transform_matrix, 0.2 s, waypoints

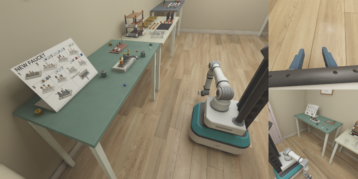R 182 -527 106, 16 -69 -71, -97 -23 0, 45. Base. Camera 387 1117 1457, 34 -69 -64, -92 -39 -8
matrix: 0.164 -0.974 0.158 0.182 -0.686 -0.227 -0.691 -0.527 0.709 0.005 -0.705 0.106; gripper: 0.045
base: 0.000 0.000 0.000

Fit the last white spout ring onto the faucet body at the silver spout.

matrix: 0.294 -0.909 0.295 0.284 -0.640 -0.416 -0.646 -0.493 0.710 0.001 -0.704 0.106; gripper: 0.024
